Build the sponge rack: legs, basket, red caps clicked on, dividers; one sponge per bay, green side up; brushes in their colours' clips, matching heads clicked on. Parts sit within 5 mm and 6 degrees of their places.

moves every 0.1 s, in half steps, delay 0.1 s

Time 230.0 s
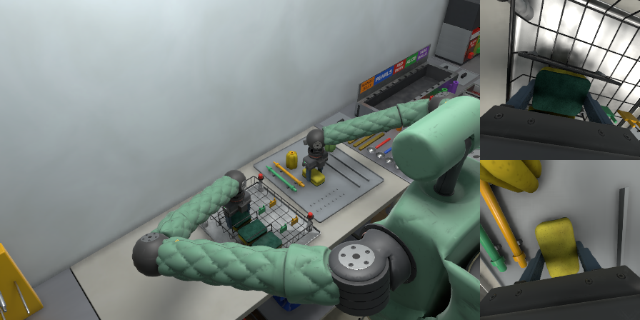C541 R564841602499600500581500558058e683742584 L479832533501600500574500567085e429738423

R453440463506466545500
R442442457507458556500e544504486
R439442455509456560500e541502486
R436438452509456563500
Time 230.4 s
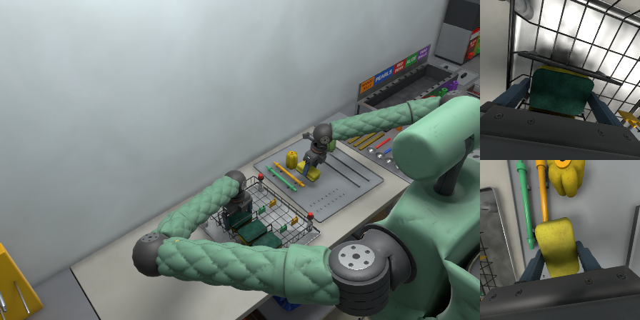C541 R555828596471596501564519575058e693740582 L479832533501600500574500567110e429738423

R438440449508456562500
R443442450507456559500
R447444451507460556500
R450446456508464552500 L500484497
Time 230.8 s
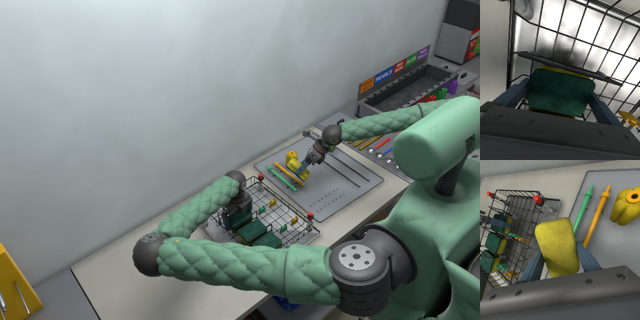C541 R543816586434575490524534591058e701742579 L479832533501600500574500567110e429738423

R456448458507466549500 L500462497
R459450458506466548500 L503448500503500500500
R461452459507468546500 L509444505510500490500
R460450456506468548500 L517440511518500481500e491494475
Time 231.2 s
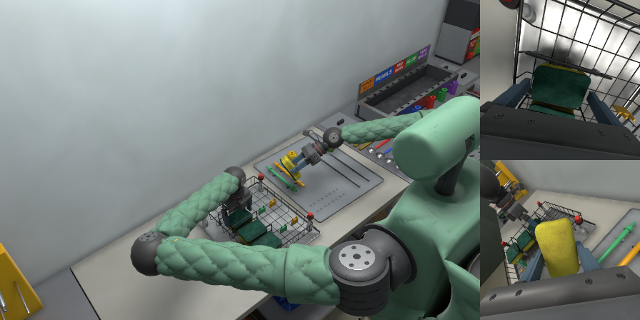C541 R533805577417548473488531594058e702752575 L479826533501600500574499567110e429735422

R459446452506464551500 L528440517526502470500
R457440448507458556500 L540444526538502454500
R460442451505460555500e423616462 L551448532547502443500
R468452457504468546500 L553446533550502440500
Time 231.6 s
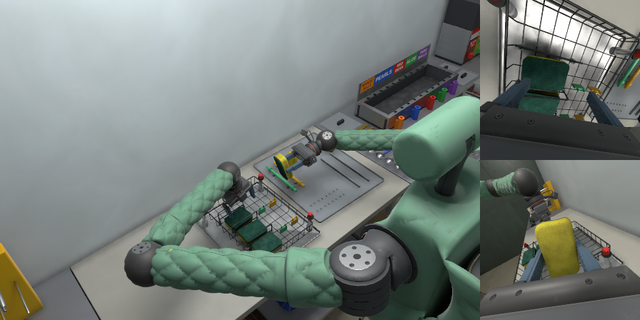C541 R524794568415519452454515587058e695775568 L486814537523595519571470564110e426737411

R479466471504478534500 L554442535552502439500
R491484485 L554440532554502438500e521596450
R499492494 L551440529551502441500e527596465
L542446528545502449500e539608479
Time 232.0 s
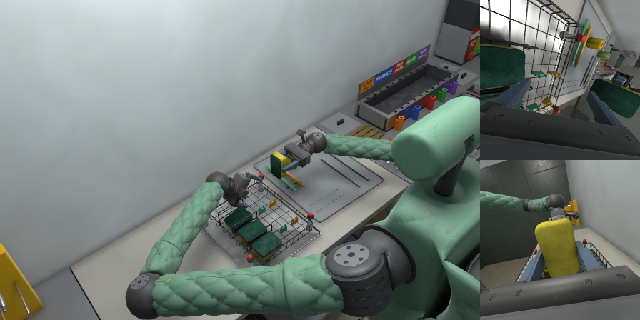C541 R520787562421501438438500579058e686787563 L497803545560564548548423543110e428752398

L539450525542502452500e553628488
L540452526541500454500
L549452531540500452500
L556462539532500462500
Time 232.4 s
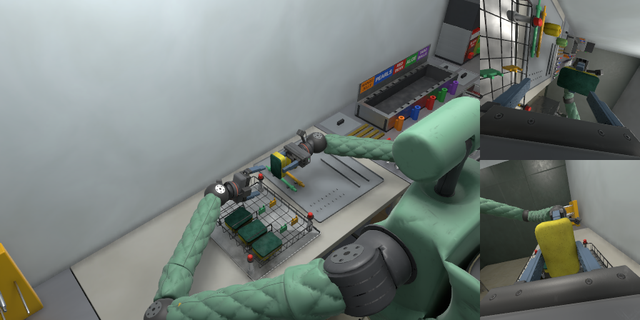C541 R520787562421500438438500579058e686787563 L505791551576523561517403515110e437775393

L566480546519500479500e563578559
L566490549
L558496543
L542498528
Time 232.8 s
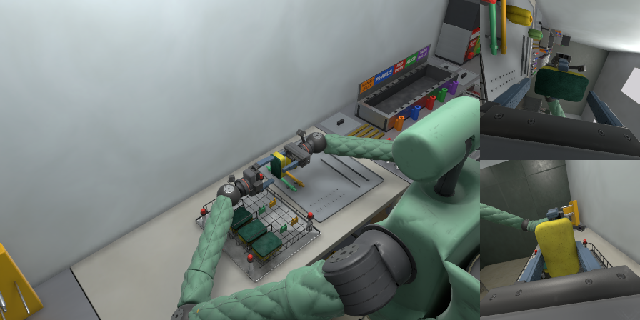C541 R520787562421500438438500579058e685787563 L517787560578500562500400500110e449792402

hold
hold
hold
hold
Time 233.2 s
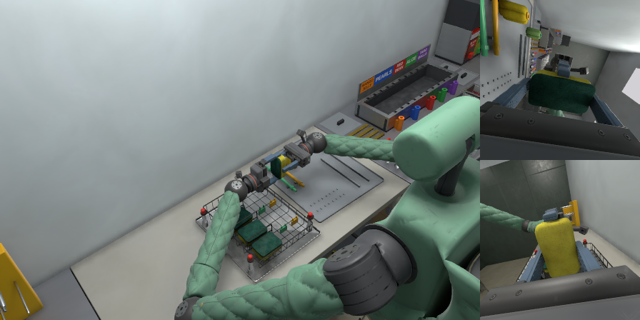C541 R520787562421500438438500579058e686787563 L523787564578500562500400500110e451793406

L501498498500500500482
hold
hold
hold
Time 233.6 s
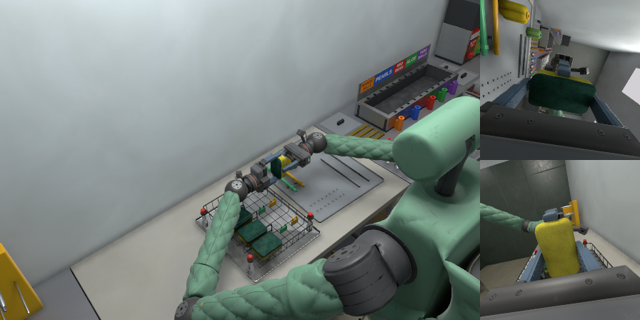C541 R520787562421501438438500579059e686787563 L523787564578500562500400500103e451793407

R498496496500500500507
hold
R500496497
L500496497500500500494
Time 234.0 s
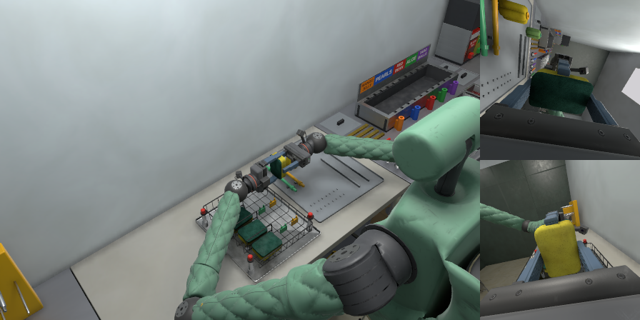C541 R520787562421500438438500579067e685787563 L523787564578500562500400500096e451794407

L500496497
R500498497502500501497
R500498497502500501507
hold
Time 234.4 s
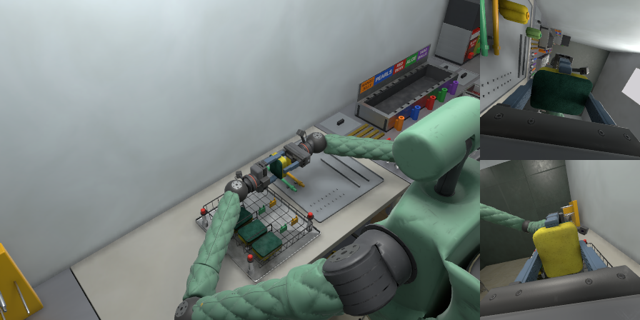C541 R520787562421500438438500579069e685788563 L523787564578500562500400500092e451793407

hold
hold
hold
R500496497500500500523 L500496497500500500492
hold
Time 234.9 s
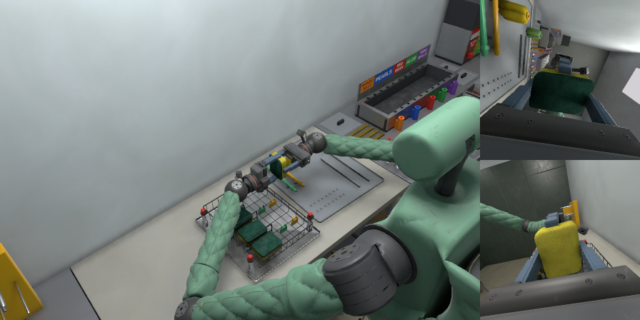C541 R520787562421500438438500579079e685788563 L523787564578500562500400500092e451793407

hold
hold
hold
hold
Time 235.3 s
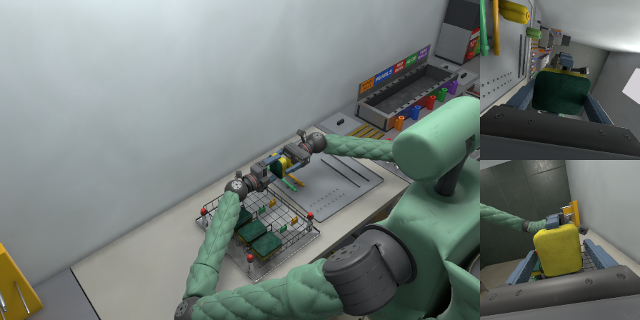C541 R520787562421500438438500579092e685788563 L523787564578500562500400500085e451793407

L500498497500500500503
hold
R511498506 L500496497500500500497
R530498521
R540504536499508492500
R534516547497518475500e538454517 L501496496500500500496
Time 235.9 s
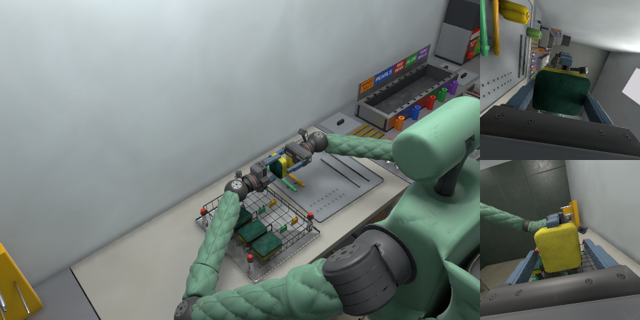C541 R523787564421500438438500579092e688787563 L523787564578500562500400500085e451793407

R521528552494528459460e537426534 L501496496500500500509
R508538552494536449460
R503544545493538447460 L488502493498500503500
R501540541494536449460e498418542 L470508487491500511500
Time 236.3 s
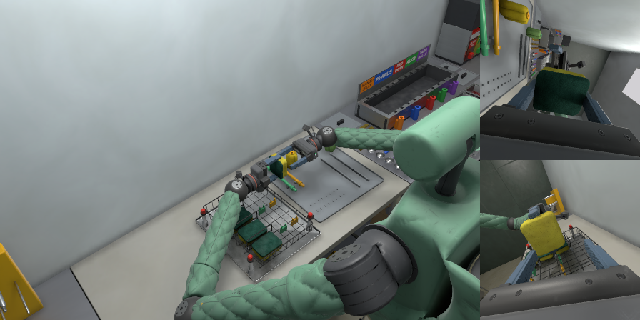C541 R527794575414520453456517588082e697773568 L523787564578500562500400500084e450793407

R502536537496534454472e486432535 L456512481485500519500
R503534535496534454500 L448520482477500530500e449420503
R506532538493534454500 L438528485468500541500e455418513
R508536539493534451500 L431536484462500549500e463426522
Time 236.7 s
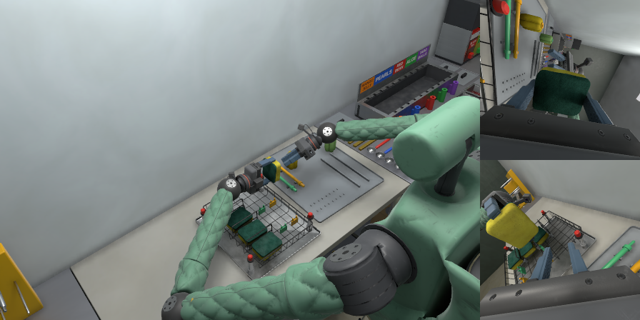C541 R528802584416549474489531594032e697755576 L515790561577517561513402511085e442781404

R511540541493538447500 L424538484458500554500e468426531
R510542543493540444500 L415540482457500555500
R511542544493542444500 L411538481456500557500
R509526530495530461500 L438524485469500539500
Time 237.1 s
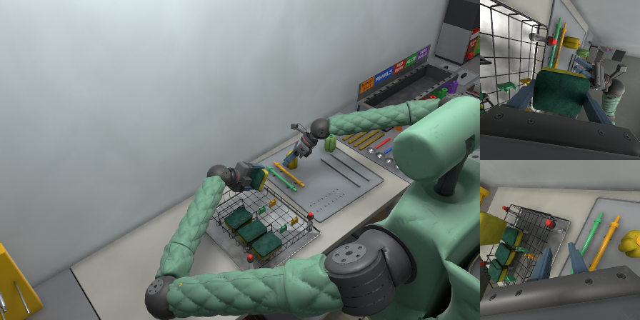C541 R530811593435576491526533590032e689743583 L499799559562560550547420537084e434764408

R504508508498512483500 L476506492
hold
hold
hold
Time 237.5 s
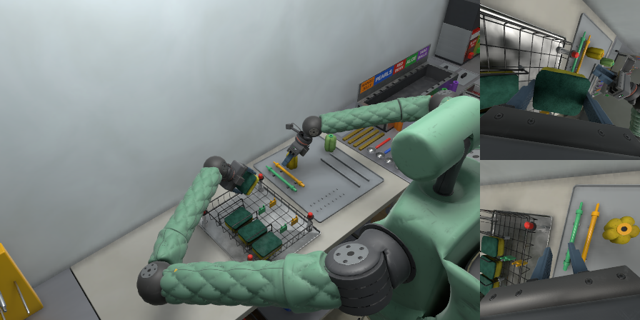C541 R531815598449586497544529585032e683741585 L490802557550576541560435548084e431755412

hold
R500498500500502497500 L497500498499500502500
R502506507499508489500 L479506494490500513500
R505516516497516478500 L460514489482500524500
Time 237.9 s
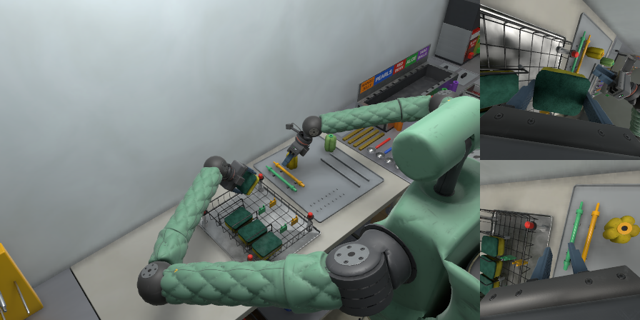C541 R531815597449586497544529585032e682741585 L491802557550576540560436547084e431755412

R507524523496526466500 L443520486473500535500
R511528529495532458500 L431526481467500543500
R513532533494536449500 L419526480461500550500e506438573
R514534534493536447500 L415528479459498552500
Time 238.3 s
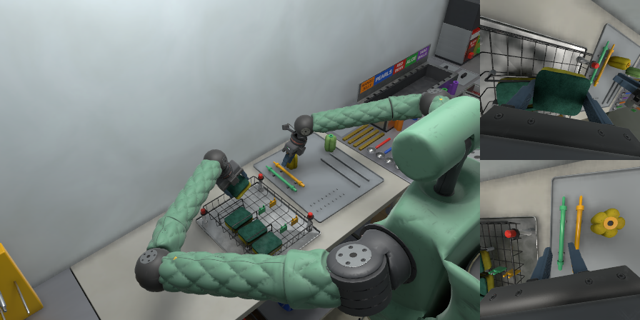C541 R532821603470595501564520575032e672739587 L479807555530592524572461557084e430746419

R510536526495528461500 L434530481468498541500
R507536513498518476500e433512501 L460532486479500527500
R505520504499508489500e457508500 L482520491490500513500
R501502498501502496500
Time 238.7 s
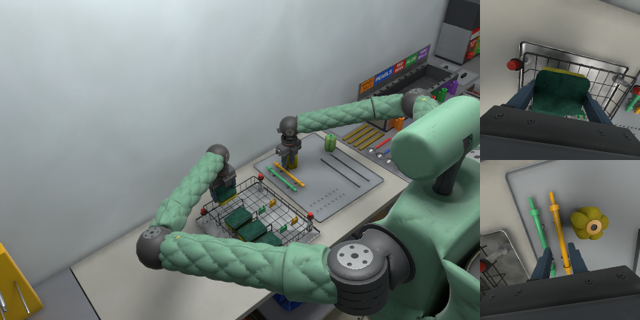C541 R535830609498600500581501559032e657739589 L465815552502600502578498562084e432738429

hold
hold
hold
hold
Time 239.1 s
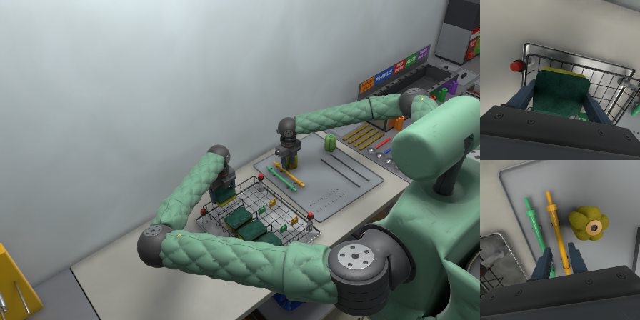C541 R535830609500600500581500558032e656739589 L465815551500600501578500563084e432737430

hold
hold
hold
hold
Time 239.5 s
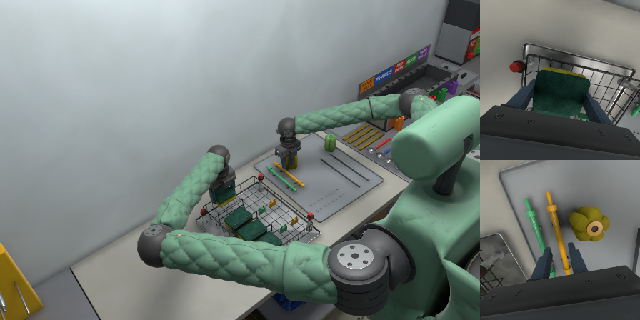C541 R535830609500600500581500559032e655739589 L465816551500600501578500563084e432738430

hold
L500520497
L500542497499502502500
L501554496
L502552497500500500500
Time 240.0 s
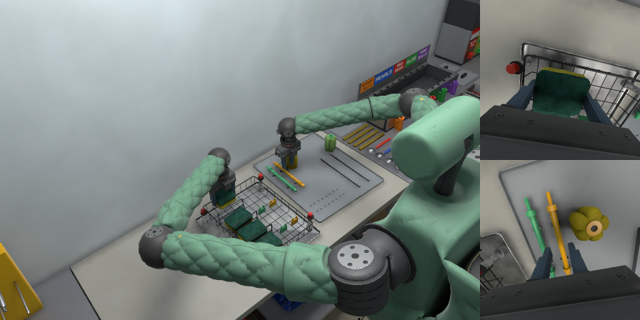C541 R535830609500600500581500559032e656739589 L464820551499600500578500562084e433740430

L502540494500494500500e512524514
L503524492500492500500
L505518491500492500500
L503516492500492500500
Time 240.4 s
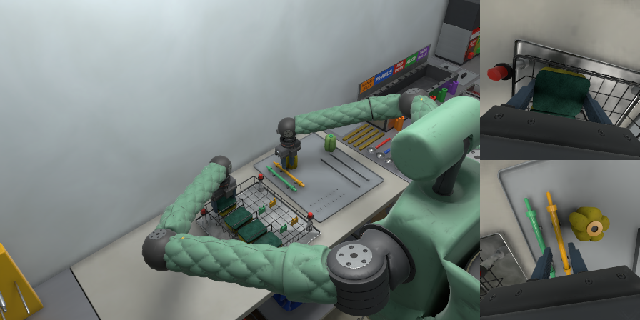C541 R535830609500600500581500559032e656739589 L465830551499600500576501564084e434744431

L502510497
L502502497
hold
L500496497
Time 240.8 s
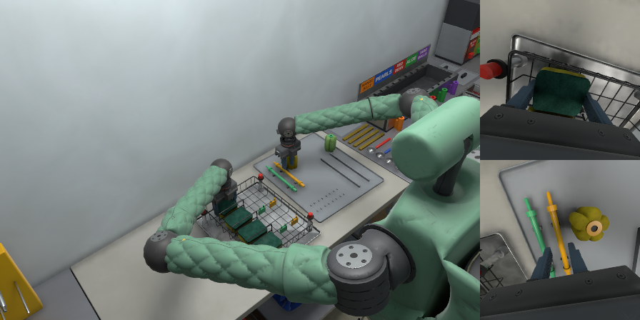C541 R535830609500600500581500559032e656739589 L466832550499600500574501567084e434746431

hold
hold
hold
R502518494 L501498498
R503536492 L500500497
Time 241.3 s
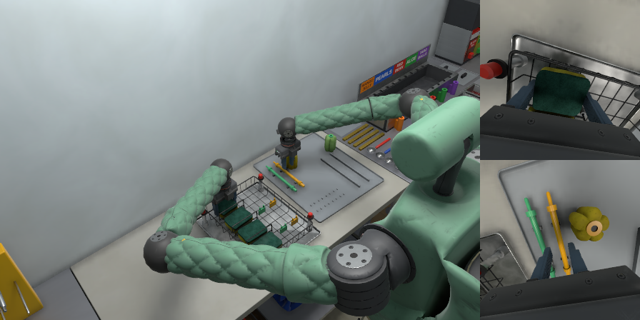C541 R535830609500600500581500559032e656739589 L465832550499600500574501567084e434746431

R505530494 L500502497
R502510497499500502500
R501512496
R501524496 L501496498502500501526
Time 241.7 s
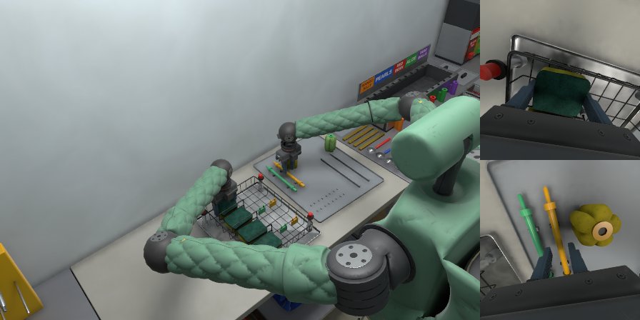C541 R535836608500600500581500559032e655742588 L465833550499600500574501567084e434746431

R501530496
R501528498 L500496497
R500516497
hold
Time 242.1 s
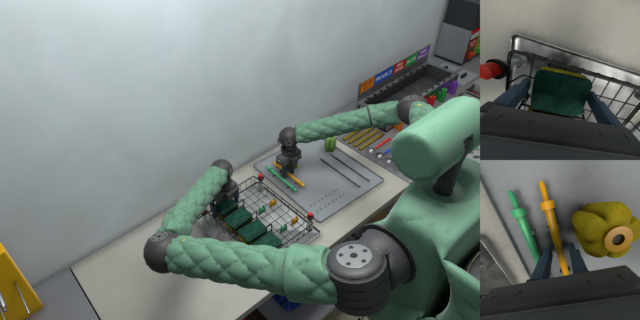C541 R536843608500600499581500558032e655746587 L465833550499600500574501567110e434746431

hold
R501494498500500500468
hold
hold
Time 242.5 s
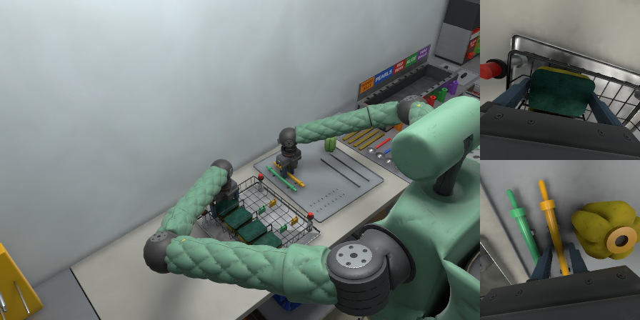C541 R536843608500600499581501559032e654746587 L465833550499600500574501567110e434746431

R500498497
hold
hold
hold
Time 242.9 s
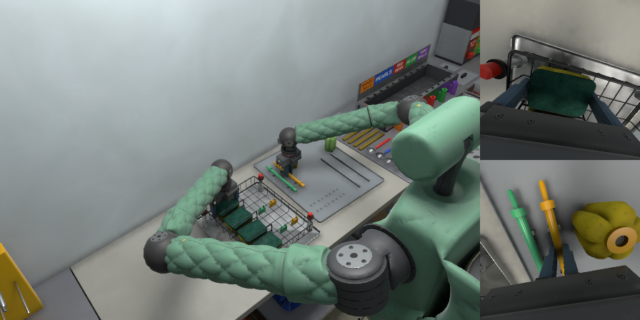C541 R536843608500600499581501559013e654746587 L465833550499600500574501567110e434746431

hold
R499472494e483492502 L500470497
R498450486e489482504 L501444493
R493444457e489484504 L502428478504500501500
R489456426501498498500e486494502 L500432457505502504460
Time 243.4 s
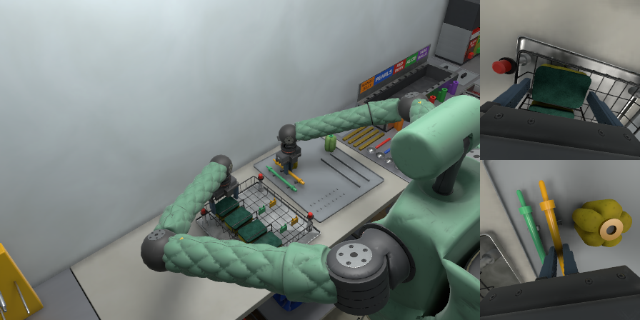C541 R535838607500600499581501559013e655743588 L465827550499600500574501567110e433743430

R484462406e479498501 L499442430509502507460
R484470401500498500500e477502500 L500458409514502511460
R484472396e473506499 L498468395516502512460
R483470398498498499500e470504499 L498470395514502511460
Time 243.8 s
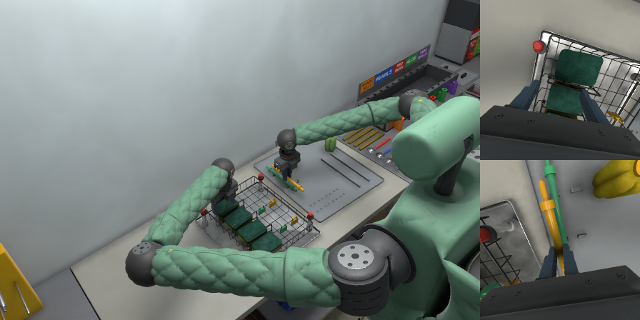C541 R532830587500600500580500560013e655741588 L466815534492599509575500566067e427737414

R483470398e463506499 L500472393513502513462
R483472398500498500500e463506499 L501474394515502514500
R485472399500496500500e461508498 L503476396516502512500
R486472398e458506498 L502474393514502511500
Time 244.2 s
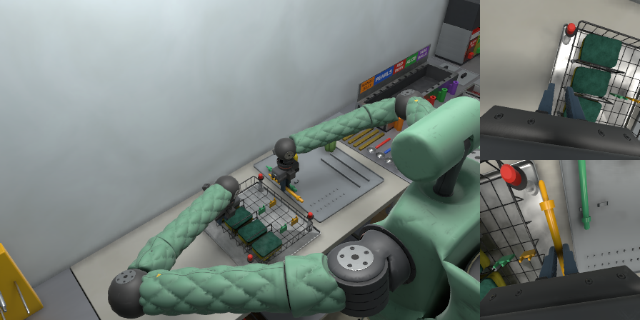C541 R529825568500600500580500560013e650740588 L465810514484597519576500565022e422733391

R486472401e454504497 L501472394513504513500
R487476406497498500500e452506496 L503474396515504514500
R492498433 L503474396515502514500
R495520464 L503474401513502513500
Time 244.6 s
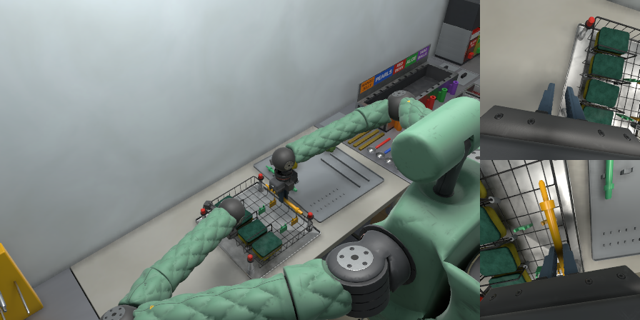C541 R525819545500600500578500562013e642741588 L465804489475591532578500563022e423730364

R501518486500500500500 L503474418511502509500
L504480440508502506500
L503490467504500505500
hold
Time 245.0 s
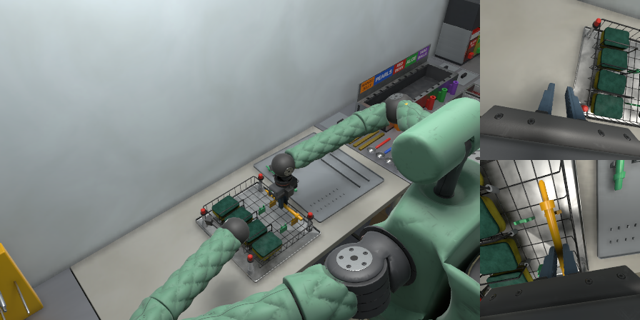C541 R525822542500600500578500562013e640743587 L465799472469587539579500562022e427727342

hold
hold
hold
hold
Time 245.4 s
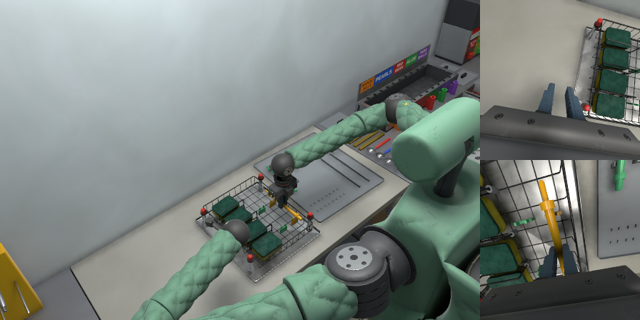C541 R524823542500600500578500562013e640743587 L465800472469587539578501562022e427727340

hold
R503498500
hold
hold
R504498501 L504496501
